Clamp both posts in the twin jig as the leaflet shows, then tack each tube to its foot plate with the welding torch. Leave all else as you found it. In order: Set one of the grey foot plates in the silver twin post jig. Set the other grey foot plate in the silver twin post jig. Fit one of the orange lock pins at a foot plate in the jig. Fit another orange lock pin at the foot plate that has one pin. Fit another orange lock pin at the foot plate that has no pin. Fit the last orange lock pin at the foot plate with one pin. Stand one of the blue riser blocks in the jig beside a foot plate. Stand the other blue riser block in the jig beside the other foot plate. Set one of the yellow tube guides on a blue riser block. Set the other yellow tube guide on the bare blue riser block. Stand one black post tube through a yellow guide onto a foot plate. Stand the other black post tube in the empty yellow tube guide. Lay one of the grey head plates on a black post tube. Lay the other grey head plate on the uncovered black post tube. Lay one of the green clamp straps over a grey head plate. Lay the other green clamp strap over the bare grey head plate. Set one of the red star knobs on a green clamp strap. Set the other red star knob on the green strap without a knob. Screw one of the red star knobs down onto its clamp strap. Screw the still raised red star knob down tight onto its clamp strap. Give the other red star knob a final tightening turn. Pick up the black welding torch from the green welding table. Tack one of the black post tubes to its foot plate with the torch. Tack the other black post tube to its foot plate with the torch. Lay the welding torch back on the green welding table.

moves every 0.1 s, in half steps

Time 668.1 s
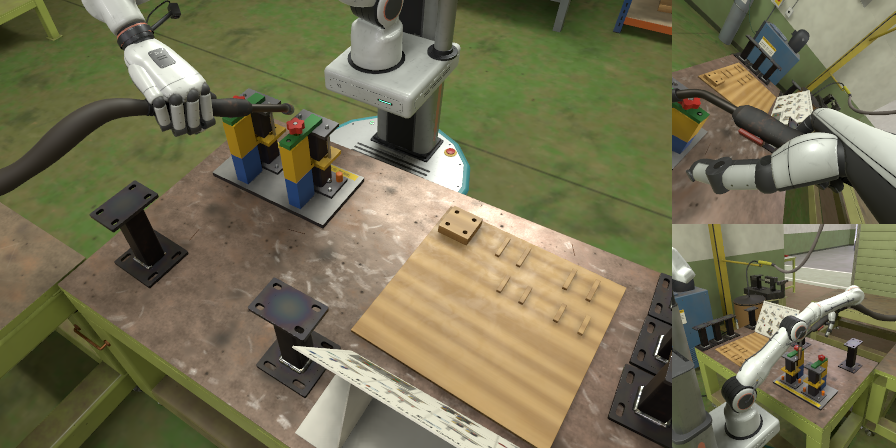C549 R421665451500598479576486436030t626494640i529550644m509540606r490541599l474542589e466622552

R464580504487496504500
R476578496486496507500
R483570497486498507500
R489556505490500507500
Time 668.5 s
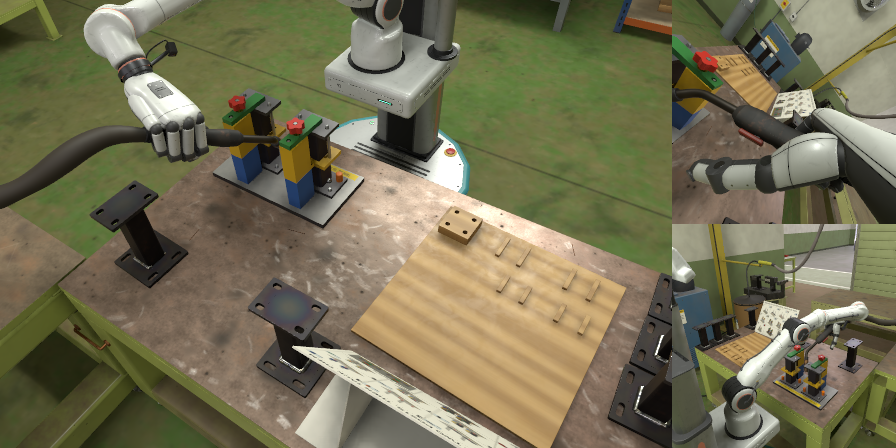C549 R415682449499595469578482440030t626494640i529550644m509540605r490541599l474542589e464623554

R494540514494500505500
R499524521
R500516522
R501506515
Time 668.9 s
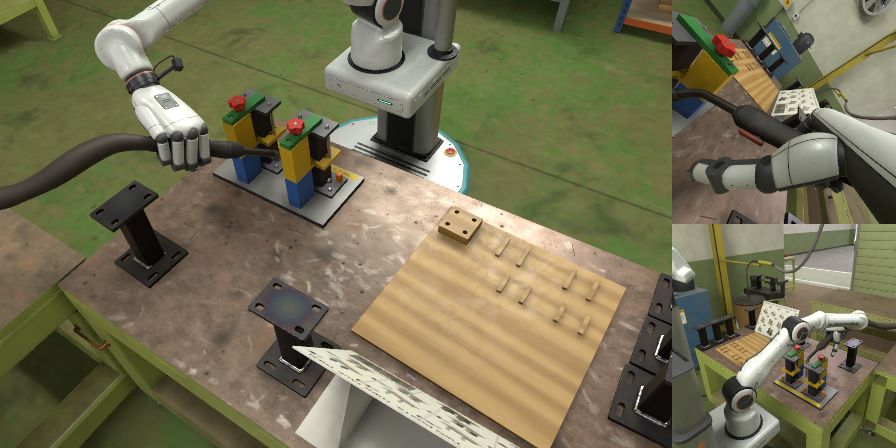C549 R413690452497594466578481441030t626494640i529550644m509540605r490541599l474542589e464620556

hold
hold
Rm500500497
hold
